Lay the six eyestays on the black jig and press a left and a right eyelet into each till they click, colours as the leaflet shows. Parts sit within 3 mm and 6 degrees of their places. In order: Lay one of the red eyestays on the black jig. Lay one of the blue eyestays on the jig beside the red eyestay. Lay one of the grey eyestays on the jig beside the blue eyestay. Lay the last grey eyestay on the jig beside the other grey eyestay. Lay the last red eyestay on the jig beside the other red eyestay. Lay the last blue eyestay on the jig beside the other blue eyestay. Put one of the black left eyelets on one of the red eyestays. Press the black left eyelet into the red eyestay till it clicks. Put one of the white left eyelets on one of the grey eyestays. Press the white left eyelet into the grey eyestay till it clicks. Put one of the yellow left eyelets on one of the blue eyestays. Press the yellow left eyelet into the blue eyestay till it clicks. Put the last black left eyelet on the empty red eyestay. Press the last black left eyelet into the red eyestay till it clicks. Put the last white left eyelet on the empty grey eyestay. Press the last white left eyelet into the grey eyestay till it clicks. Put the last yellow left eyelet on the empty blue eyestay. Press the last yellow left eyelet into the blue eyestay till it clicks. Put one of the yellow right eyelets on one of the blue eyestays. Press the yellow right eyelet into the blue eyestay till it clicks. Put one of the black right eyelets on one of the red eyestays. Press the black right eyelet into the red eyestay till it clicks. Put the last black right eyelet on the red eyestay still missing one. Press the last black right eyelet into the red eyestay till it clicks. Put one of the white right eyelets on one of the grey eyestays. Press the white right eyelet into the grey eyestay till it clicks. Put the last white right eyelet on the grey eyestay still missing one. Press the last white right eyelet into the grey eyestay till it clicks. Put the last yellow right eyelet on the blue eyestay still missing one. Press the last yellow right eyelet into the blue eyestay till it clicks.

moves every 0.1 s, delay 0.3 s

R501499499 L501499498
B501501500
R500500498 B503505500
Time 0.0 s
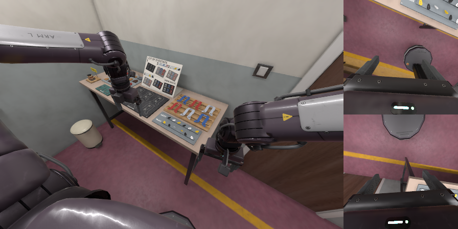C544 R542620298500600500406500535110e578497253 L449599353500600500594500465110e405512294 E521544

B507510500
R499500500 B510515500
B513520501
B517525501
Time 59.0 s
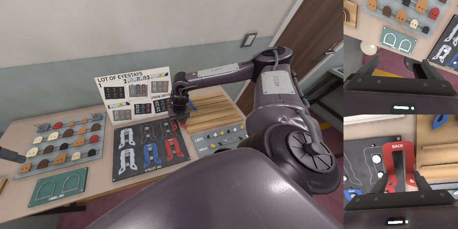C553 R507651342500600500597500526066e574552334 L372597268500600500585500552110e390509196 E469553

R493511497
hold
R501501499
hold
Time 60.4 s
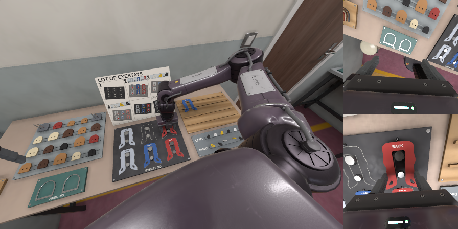C553 R494657337500600500597500526066e560555338 L372597268500600500585500552110e390509196 E469553

R501507499
R500506499
R501505500
R501504500
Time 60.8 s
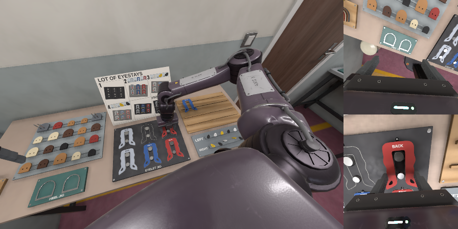C553 R494659337500600500597500526066e560555338 L372597268500600500585500552110e390509196 E469553

R501503499
hold
hold
R501501499500500500510
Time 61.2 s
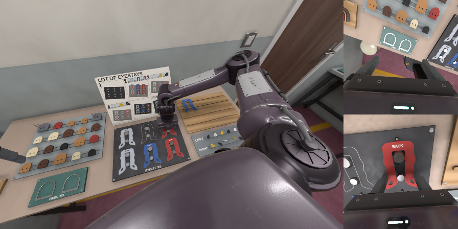C553 R494661337500600500597500526066e559557338 L372597268500600500585500552110e390510196 E469553

hold
hold
hold
hold
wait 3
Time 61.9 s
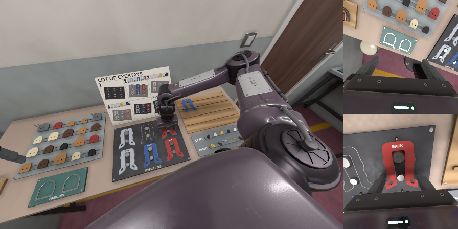C553 R494661337500600500597500526076e559557338 L372597268500600500585500552110e390510196 E469553

R501493499
R503484500500500500507
R512478504
R524477509
R538483514
R547491518
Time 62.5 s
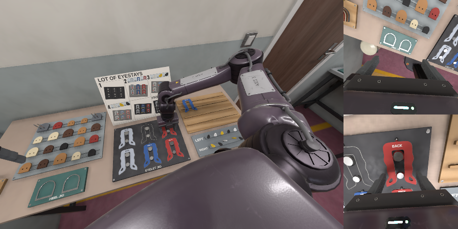C553 R495657337500600500597500526076e561555338 L372597268500600500585500552110e391509196 E469553

R551496519
R551499519
R550500521
R547500525
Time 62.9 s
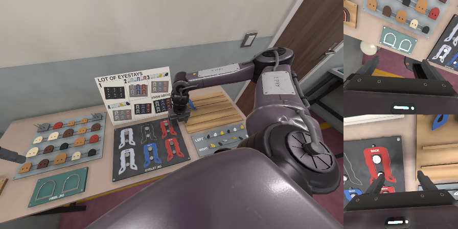C553 R512651345500600500597500526083e576552333 L372597268500600500585500552110e390510196 E469553

R536499534e510498492
R522499543e494495505
R505500549e477495517
R492501549
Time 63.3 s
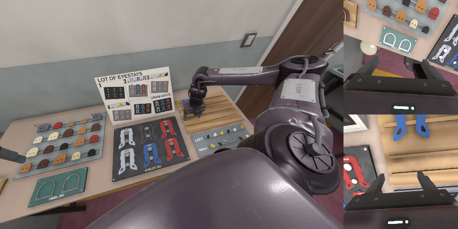C553 R533651356500600500597501526083e592553323 L371596268500600500585500552110e390510196 E469553

R487504542
R489507533
R494509520
R498510508
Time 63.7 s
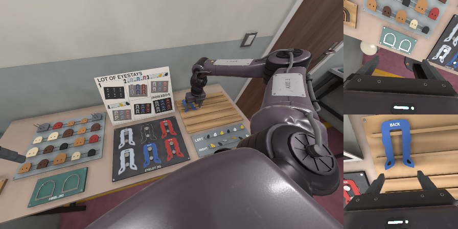C553 R534651377500600499597500526083e584551328 L371596268500600500585500552110e390509196 E469553

R500506502
R500501500
hold
hold
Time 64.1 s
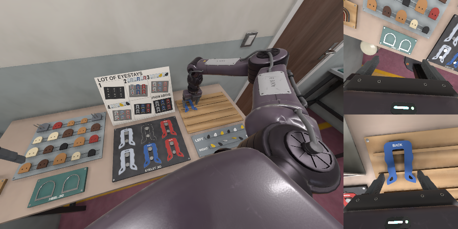C553 R532656385500600499597500526083e575553333 L372596267500600500585500552110e390509195 E469553

hold
hold
R500499498
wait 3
R500504498
